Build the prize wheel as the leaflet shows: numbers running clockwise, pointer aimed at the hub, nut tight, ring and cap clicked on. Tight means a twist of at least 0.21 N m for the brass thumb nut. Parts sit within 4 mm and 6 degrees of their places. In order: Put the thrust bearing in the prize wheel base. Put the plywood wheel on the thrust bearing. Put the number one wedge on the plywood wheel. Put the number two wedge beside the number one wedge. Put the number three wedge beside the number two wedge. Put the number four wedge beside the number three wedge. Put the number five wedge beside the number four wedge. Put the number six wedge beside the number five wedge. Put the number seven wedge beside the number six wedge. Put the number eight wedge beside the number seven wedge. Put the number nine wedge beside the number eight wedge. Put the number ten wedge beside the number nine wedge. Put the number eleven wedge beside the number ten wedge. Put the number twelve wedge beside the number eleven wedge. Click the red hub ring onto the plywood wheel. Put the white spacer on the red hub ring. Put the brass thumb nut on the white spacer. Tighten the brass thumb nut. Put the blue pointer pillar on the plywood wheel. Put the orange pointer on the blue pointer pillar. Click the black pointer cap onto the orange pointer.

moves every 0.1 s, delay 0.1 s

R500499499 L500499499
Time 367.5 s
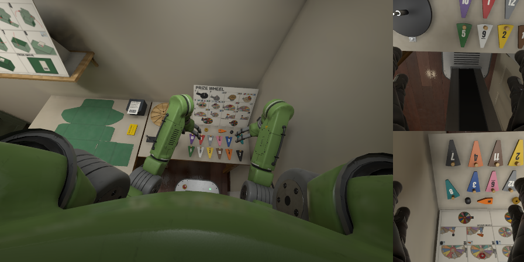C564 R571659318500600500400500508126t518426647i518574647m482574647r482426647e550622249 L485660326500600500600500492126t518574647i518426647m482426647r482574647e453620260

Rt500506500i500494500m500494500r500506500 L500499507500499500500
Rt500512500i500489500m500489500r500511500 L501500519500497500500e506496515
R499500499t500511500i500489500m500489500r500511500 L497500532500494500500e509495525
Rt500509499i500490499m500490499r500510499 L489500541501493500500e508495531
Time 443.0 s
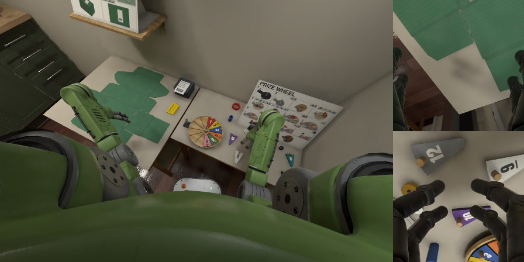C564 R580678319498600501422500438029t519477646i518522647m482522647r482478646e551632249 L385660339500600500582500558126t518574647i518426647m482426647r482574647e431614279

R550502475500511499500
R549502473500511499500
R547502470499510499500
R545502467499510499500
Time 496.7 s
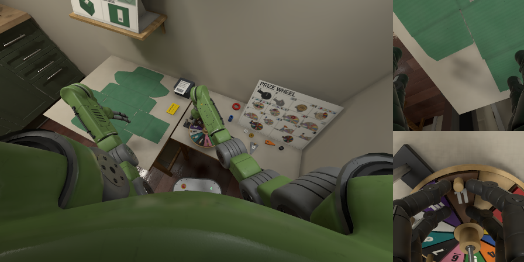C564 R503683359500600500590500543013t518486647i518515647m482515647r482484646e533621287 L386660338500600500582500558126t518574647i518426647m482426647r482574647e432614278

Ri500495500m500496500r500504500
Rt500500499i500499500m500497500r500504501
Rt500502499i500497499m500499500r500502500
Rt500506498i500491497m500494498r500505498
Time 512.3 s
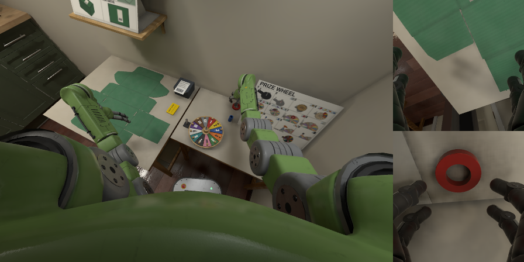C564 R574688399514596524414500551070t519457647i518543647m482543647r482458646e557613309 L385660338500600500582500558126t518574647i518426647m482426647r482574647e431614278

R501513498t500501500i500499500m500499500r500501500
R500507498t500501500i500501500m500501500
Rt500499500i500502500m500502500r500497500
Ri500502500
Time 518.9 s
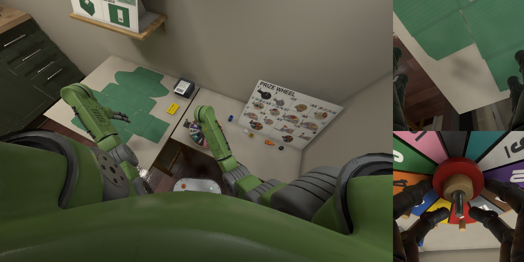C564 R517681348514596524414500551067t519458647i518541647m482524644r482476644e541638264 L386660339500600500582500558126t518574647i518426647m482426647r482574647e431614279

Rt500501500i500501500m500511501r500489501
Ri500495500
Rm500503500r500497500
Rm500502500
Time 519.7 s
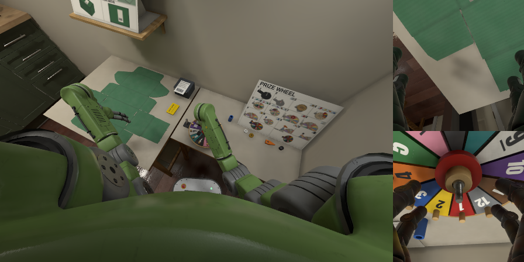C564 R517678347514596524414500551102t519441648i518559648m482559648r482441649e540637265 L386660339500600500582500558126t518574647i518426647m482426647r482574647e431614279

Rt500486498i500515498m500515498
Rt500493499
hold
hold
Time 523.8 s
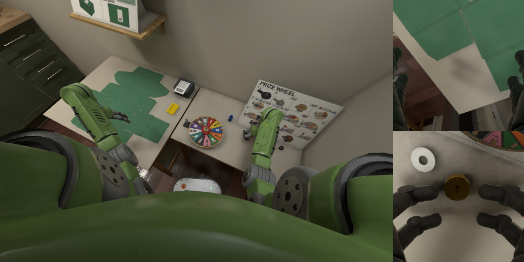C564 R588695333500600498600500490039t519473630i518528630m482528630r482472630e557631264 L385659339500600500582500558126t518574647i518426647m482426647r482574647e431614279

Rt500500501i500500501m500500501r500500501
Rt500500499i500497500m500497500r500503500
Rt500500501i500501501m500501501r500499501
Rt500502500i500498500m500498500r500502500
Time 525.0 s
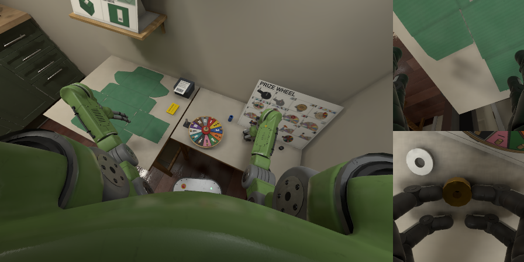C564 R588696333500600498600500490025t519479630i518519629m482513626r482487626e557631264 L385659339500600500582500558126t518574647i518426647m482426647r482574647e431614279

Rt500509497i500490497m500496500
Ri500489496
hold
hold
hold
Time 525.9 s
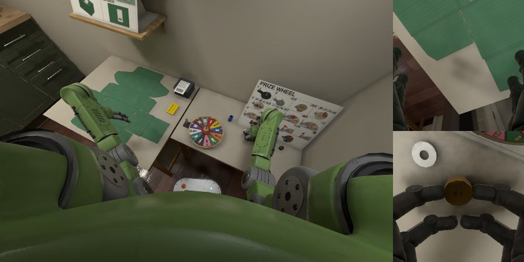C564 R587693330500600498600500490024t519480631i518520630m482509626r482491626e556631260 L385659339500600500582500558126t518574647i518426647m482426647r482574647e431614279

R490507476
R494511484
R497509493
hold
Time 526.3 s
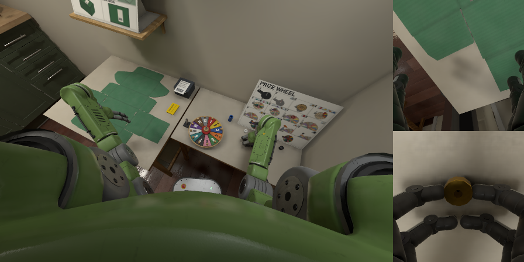C564 R584696323500600498600500490024t519480631i518520630m482509626r482491626e553632254 L386659339500600500582500558126t518574647i518426647m482426647r482574647e431614279

hold
hold
R501500499t500506497i500490496
Rt500502499i500497499
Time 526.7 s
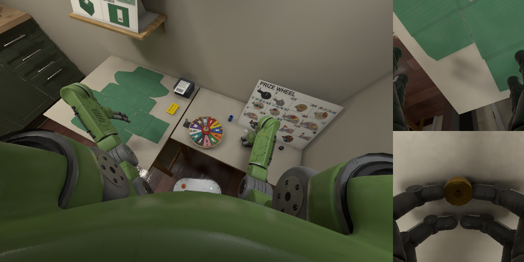C564 R584696323500600498600500490024t519480631i518520630m482509626r482491626e553632254 L385659339500600500582500558126t518574647i518426647m482426647r482574647e431614279

Rt500499500i500501500m500501500r500499500
Rt500499500i500501500m500502500r500498500
Rt500498500i500501500m500503500r500497500
Rt500498500i500502500m500503500r500497500
R500500499t500494500i500506499m500508501r500492501
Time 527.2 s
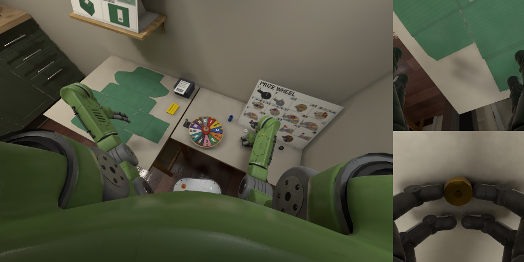C564 R584696323500600498600500490029t519478631i518522631m482511626r482489626e553632254 L385659339500600500582500558126t518574647i518426647m482426647r482574647e431614279

Rt500493500i500509500m500513503r500487503
Rt500496500i500505500m500513503r500488504
Ri500501500m500509503r500491503
R500495499t499495503r500496502
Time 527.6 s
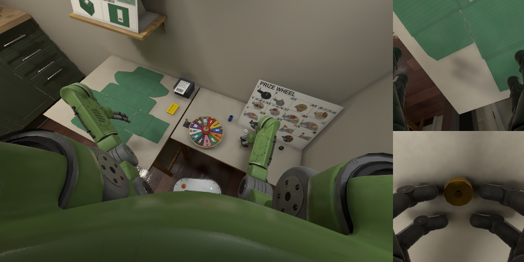C564 R584696323500600498600500490042t519471631i518529631m482522629r482478629e553632254 L385659339500600500582500558126t518574647i518426647m482426647r482574647e431614279

R500485500t499498502i500494498m500497499r500503499
R499479508t500497500i500499500m500501501r500498501
R498478521501499500500t500503498m500502501
R496483532501498500500t500503498m500503501
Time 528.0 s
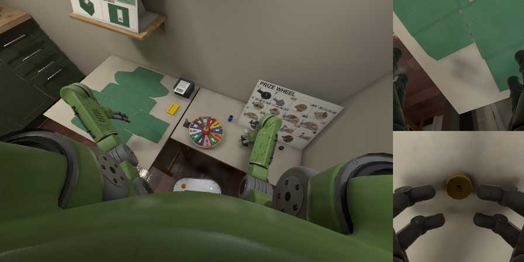C564 R583691326500600499600500491042t518468632i518526630m482525630r482475630e554631257 L385659339500600500582500558126t518574647i518426647m482426647r482574647e431614279

R495491537501498500500t500503499
R496500533t500502500i500499500m500500499r500501500
R497506523501499500500i500501500m500501500r500500499
R498507512t500501500i500501500m500501500r500499500
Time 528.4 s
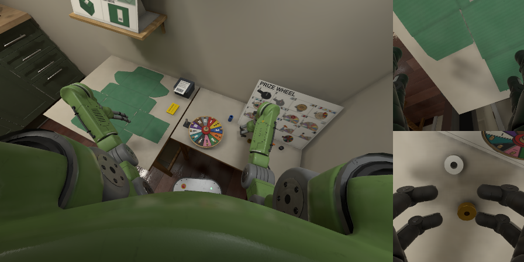C564 R581688339500600499600500493039t518472631i518527630m482527630r482473631e557629268 L385660339500600500582500558126t518574647i518426647m482426647r482574647e431614279

Rr500499500
hold
hold
Ri500499500
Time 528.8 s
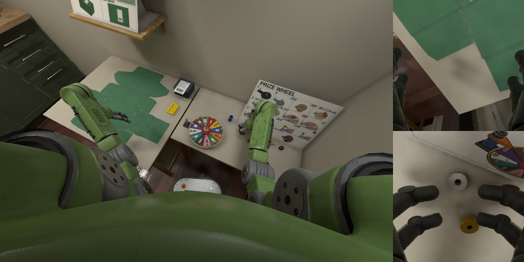C564 R581690342500600500600500493039t518473631i518528630m482528630r482472631e557629269 L385659339500600500582500558126t518574647i518426647m482426647r482574647e431614279

hold
hold
R500501499
hold
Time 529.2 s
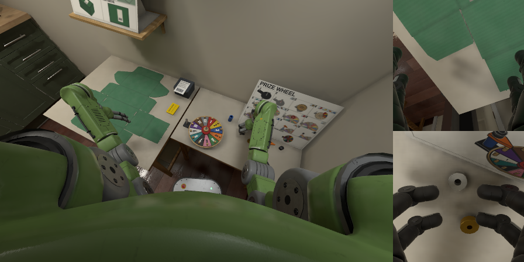C564 R581690342500600500600500493039t518473631i518527630m482528630r482472631e557629268 L385659339500600500582500558126t518574647i518426647m482426647r482574647e431614279

hold
hold
R501507499t500504500i500496500m500495500r500505500
R501515499t500502499i500497499m500497499r500503499
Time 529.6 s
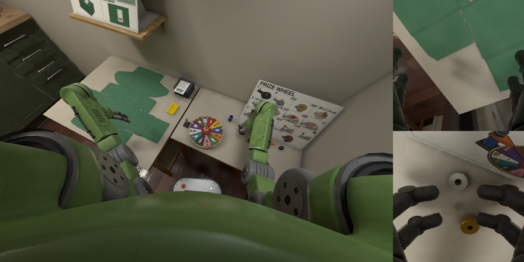C564 R581691342500600500600500493037t518474631i518526630m482527630r482473631e557629268 L385659339500600500582500558126t518574647i518426647m482426647r482574647e431614279

R501517499t500501500i500498500m500498500r500502500
R501513500t500499500i500499500m500499500r500501500
R500507500t500502499i500495498m500495498r500505498
Rt500501500i500500501m500500501r500500501
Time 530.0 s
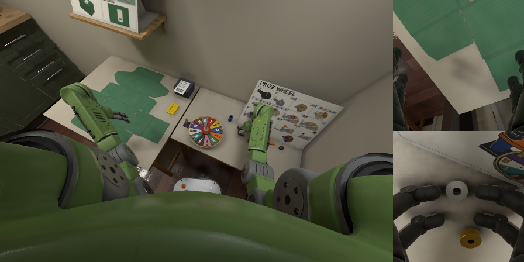C564 R581697342500600500600500493032t518475630i518523630m482524630r482477630e557631269 L385659339500600500582500558126t518574647i518426647m482426647r482574647e431614279

Rt500503499i500496499m500496499r500504499
Rt500501501i500501501m500500501r500499501
Rt500501500i500497500m500497500r500503500
Rt500501501i500499501m500499501r500501501
Rt500505500i500496500m500496500r500504500
Ri500496500m500495500r500505500
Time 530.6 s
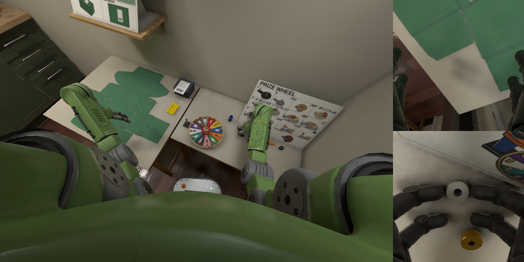C564 R581697342500600500600500493025t518479631i518520630m482520630r482480630e557631268 L385659339500600500582500558126t518574647i518426647m482426647r482574647e431614279

R501501499t500504500i500495500r500505500
Rt500499500i500500501m500495500r500505500
R500502499t500498500i500501500m500496500r500505500
R500503499m500495500r500505500
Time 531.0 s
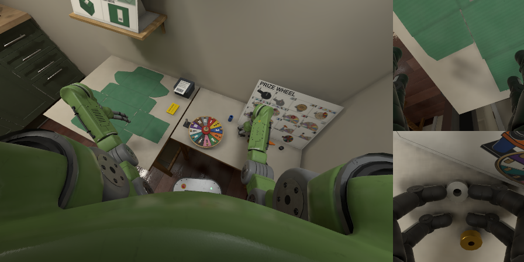C564 R581697342500600500600500493021t518480630i518518631m482515630r482485630e557631269 L386659339500600500582500558126t518574647i518426647m482426647r482574647e431614279

Rm500496500r500505500
R500503498m500496501r500504501
Rm500496501r500504501
Rm500496501r500504501
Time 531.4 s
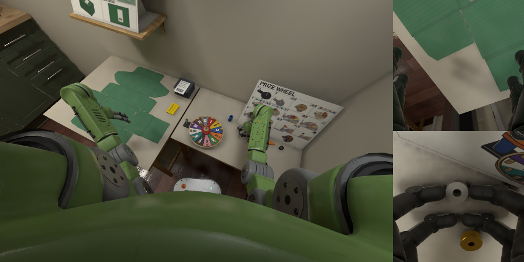C564 R581697342500600500600500493023t518480630i518518630m482510630r482491630e557631269 L386660339500600500582500558126t518574647i518426647m482426647r482574647e431614279

Rm500496501r500504501
Rt500503500m500500501r500500501
Rt500505499i500496499m500497498r500503498
Rt500506499i500494498m500495497r500505497
hold
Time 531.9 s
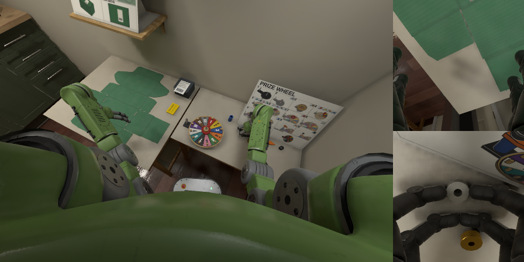C564 R581697342500600500600500493020t518482630i518518630m482507630r482494630e557631269 L386659339500600500582500558126t518574647i518426647m482426647r482574647e431614279

Rt500504499i500494498
hold
hold
R495491499
R487483498
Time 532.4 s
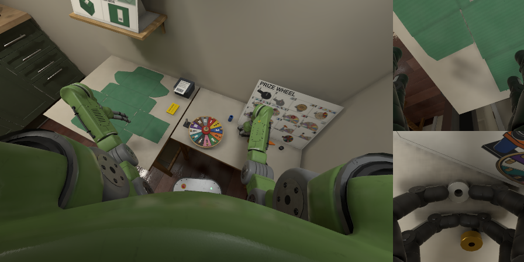C564 R581697342500600500600500493019t518483630i518518630m482507630r482495629e557631269 L386659339500600500582500558126t518574647i518426647m482426647r482574647e431614279

R474478499
R461479497
R453480497
R451482497
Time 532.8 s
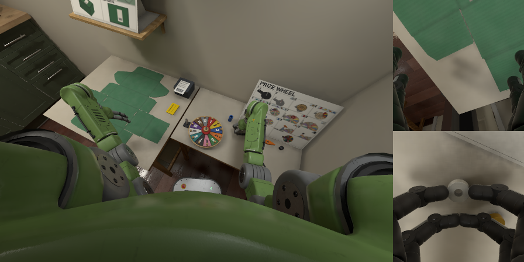C564 R566687341501600500600499493019t518483630i518518630m482507630r482495629e553630265 L385659339500600500582500558126t518574647i518426647m482426647r482574647e431614279

R452483498
R452483498
R452483498
R451483498
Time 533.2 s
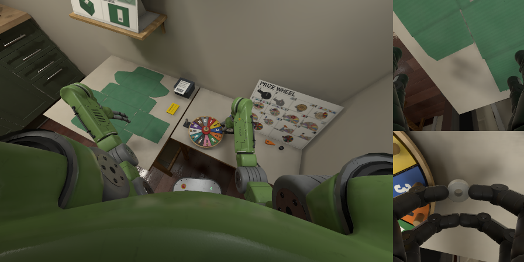C564 R546680341501600500600499493019t518483630i518518630m482507630r482495629e548628264 L386659339500600500582500558126t518574647i518426647m482426647r482574647e431614279

R451483498
R452483498
R453484497
R455486498
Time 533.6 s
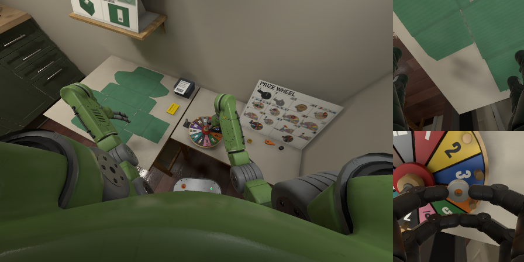C564 R526674340501600500600499493019t518483630i518518630m482507630r482495629e544626267 L386659339500600500582500558126t518574647i518426647m482426647r482574647e431614279

R464493498
R476500498
R489502498
hold
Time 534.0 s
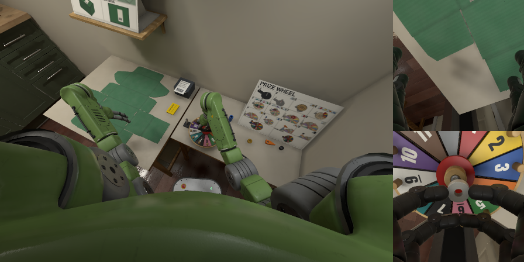C564 R515673340501600500600499493019t518483630i518518630m482507630r482495629e541626269 L386660339500600500582500558126t518574647i518426647m482426647r482574647e432614279

hold
R501499499500500501500
R500500499
R500503499501500501500
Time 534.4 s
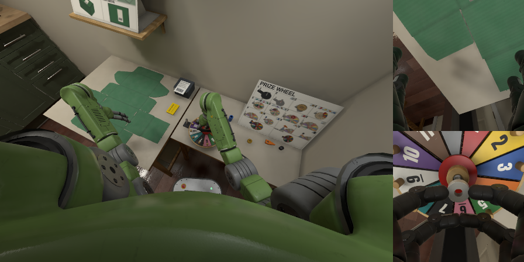C564 R514673340500600500600500493019t518483630i518518630m482507630r482495629e541626269 L386659339500600500582500558126t518574647i518426647m482426647r482574647e431614279

R500506498501500502500
R501507498
R501508498
R501509499
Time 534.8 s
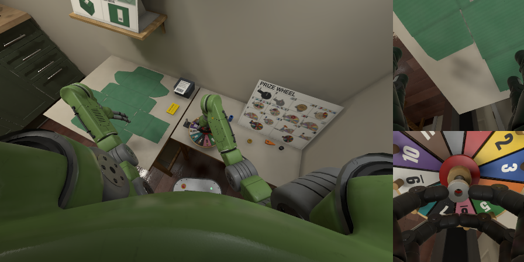C564 R514675339498600501600502493019t518483630i518518630m482507630r482495629e541627268 L386659339500600500582500558126t518574647i518426647m482426647r482574647e431614279

R501512499
R501512499
R501512498
R501507499
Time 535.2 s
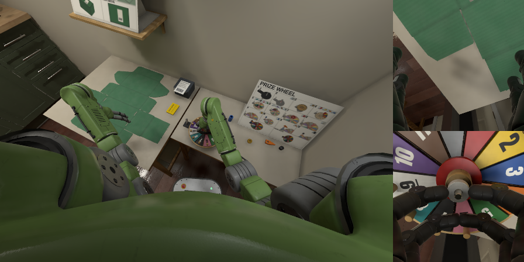C564 R514680339498600500600502493019t518483630i518518630m482507630r482495629e542629267 L386660339500600500582500558126t518574647i518426647m482426647r482574647e431614279

R501503499
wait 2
Rt500502499i500497499m500498499r500502499
R501501499t500500501i500499500m500499500r500501500
Rt500499500i500501500m500501500r500499500
Rt500498500i500502500m500502500r500498500
Rt500497500i500502500m500502500r500498500
Rt500497500i500503500m500503500r500497500
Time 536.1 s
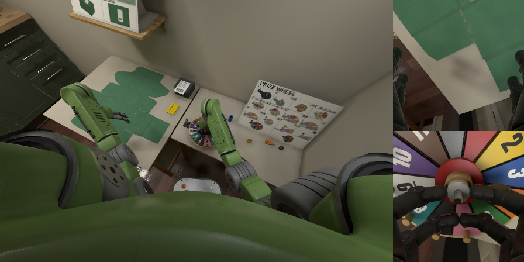C564 R514681339498600501600502493022t518481630i518519630m482508630r482493630e542629267 L386660339500600500582500558126t518574647i518426647m482426647r482574647e431614279

Rt500492500i500510500m500513500r500487500
Rt500495500i500511501m500513500r500486500
Rt500502500i500504501m500507500r500491500
R501491499t500503500m500504500r500495500
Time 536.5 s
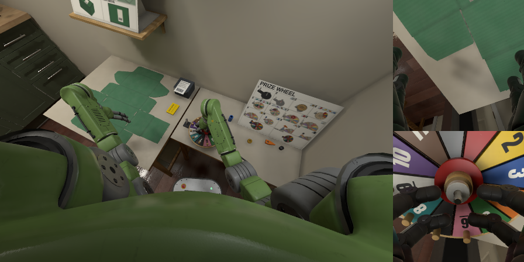C564 R514682339498600501600502493037t518476630i518528630m482520630r482480630e542629267 L386659339500600500582500558126t518574647i518426647m482426647r482574647e431614279

R503477499500501500500i500497500
R515470497500503500500i500496500
R531471494500504500500i500496500
R545483492500505499500i500496500
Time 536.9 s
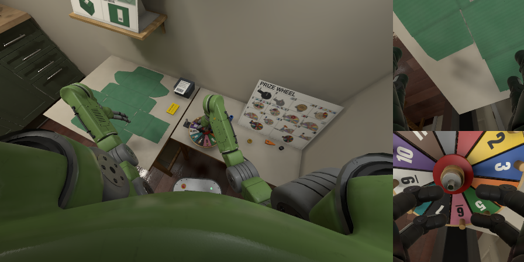C564 R520671338498600501599502490030t518478630i518524630m482522630r482478630e544626265 L386660339500600500582500558126t518574647i518426647m482426647r482574647e432614279

R553499491499506499500i500498500
R555512490499506499500
R556516490499505499500
R556517491500505499500
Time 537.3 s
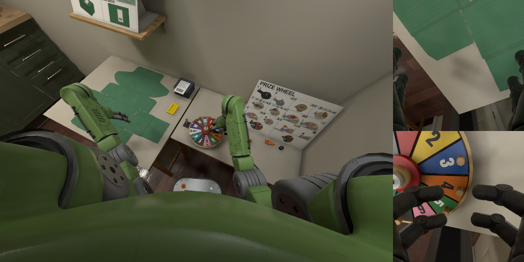C564 R542674335498600500598502482028t518478630i518522630m482522630r482478630e548627259 L385659339500600500582500558126t518574647i518426647m482426647r482574647e431614279

R556517491500506499500
R555517490500506499500
R555517489500505499500
R555517490500505499500
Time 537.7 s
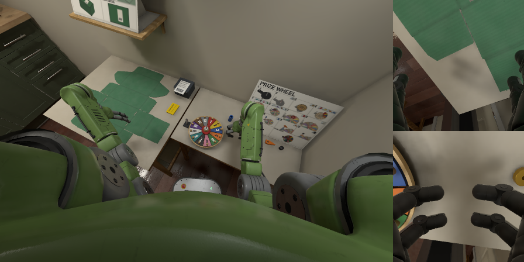C564 R564681331498600500597502475028t518478630i518522630m482522630r482478630e551629256 L386659339500600500582500558126t518574647i518426647m482426647r482574647e431614279

R554518491500505499500
R545518492500505499500
R533519493
R519514496500502499500
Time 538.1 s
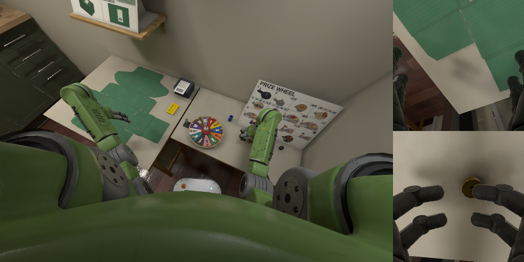C564 R582688328498600500595502469028t518478630i518522630m482522630r482478630e554631257 L385659339500600500582500558126t518574647i518426647m482426647r482574647e431614279

R508506498
R502501499500500499500
hold
hold
